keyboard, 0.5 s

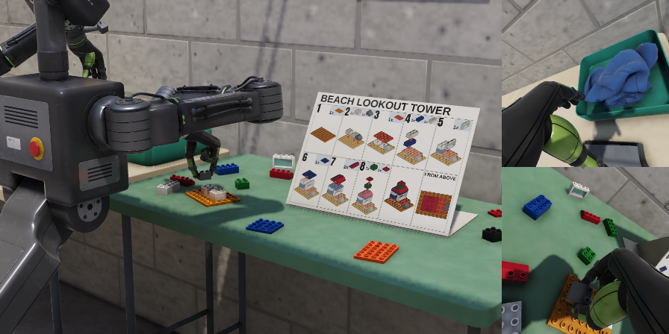R -126 505 1890, 0 100 0, 88 0 47, 15, tips 16 26 124, 16 67 125, 6 45 62, -10 43 56, -22 42 51. L -464 315 2198, 0 100 0, -29 0 -96, 96, tips 15 12 123, 21 -106 124, 4 -106 125, -13 -107 122, -28 -104 102. Base. Camera 564, 0 25 97, 100 1 0

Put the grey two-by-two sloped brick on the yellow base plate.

R> a2 f16 w1 q1 x15
